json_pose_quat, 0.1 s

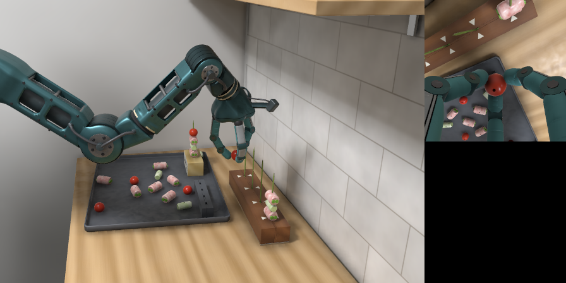R 646 -41 195, 13 4 -99, -86 -50 -13, 22, tips 0 -18 152, 17 10 152, -17 10 153. Base. Camera 355 -980 587, 22 91 -35, 97 -24 1
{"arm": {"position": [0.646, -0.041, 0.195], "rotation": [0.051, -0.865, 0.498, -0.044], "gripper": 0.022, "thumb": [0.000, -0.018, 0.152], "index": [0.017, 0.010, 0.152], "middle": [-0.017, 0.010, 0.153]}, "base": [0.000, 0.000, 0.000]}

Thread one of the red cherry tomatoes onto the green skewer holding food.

{"arm": {"position": [0.688, -0.073, 0.194], "rotation": [0.047, -0.842, 0.535, -0.055], "gripper": 0.007, "thumb": [0.000, -0.015, 0.151], "index": [0.014, 0.008, 0.150], "middle": [-0.013, 0.008, 0.151]}}
